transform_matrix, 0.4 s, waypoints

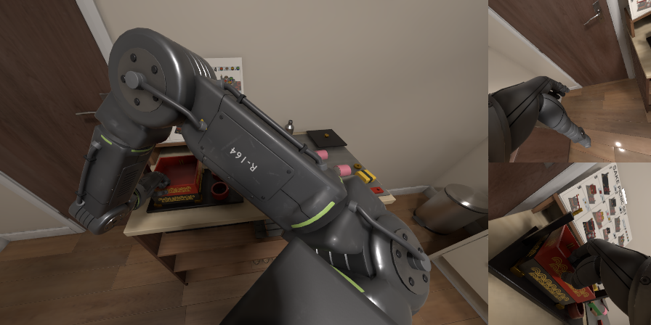R 521 -87 916, 6 -45 -89, 76 -56 33, 2, tips 12 32 103, 19 46 104, 4 47 104, -8 36 47, -18 35 43. L 429 343 1162, 0 0 -100, -100 0 0, 81, tips 13 10 103, 18 -89 104, 3 -90 105, -11 -90 102, -24 -88 86. Base. Head -42 43. Camera 115 -54 1331, 54 -50 -68, -67 -74 0
right matrix: 0.650 0.758 0.057 0.521 0.696 -0.563 -0.447 -0.087 -0.307 0.330 -0.893 0.916; gripper: 0.002; thumb: 0.012 0.032 0.103; index: 0.019 0.046 0.104; middle: 0.004 0.047 0.104; ring: -0.008 0.036 0.047; little: -0.018 0.035 0.043
left matrix: 0.001 -1.000 -0.002 0.429 -1.000 -0.001 -0.001 0.343 0.001 0.002 -1.000 1.162; gripper: 0.081; thumb: 0.013 0.010 0.103; index: 0.018 -0.089 0.104; middle: 0.003 -0.090 0.105; ring: -0.011 -0.090 0.102; little: -0.024 -0.088 0.086
base: 0.000 0.000 0.000
head: -0.739 0.744

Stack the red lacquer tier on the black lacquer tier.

right matrix: 0.650 0.758 0.057 0.520 0.695 -0.563 -0.447 -0.087 -0.306 0.330 -0.893 0.913; thumb: 0.012 0.031 0.103; index: 0.019 0.046 0.105
left matrix: 0.001 -1.000 -0.001 0.429 -1.000 -0.001 0.000 0.343 0.000 0.001 -1.000 1.162
head: -0.738 0.744
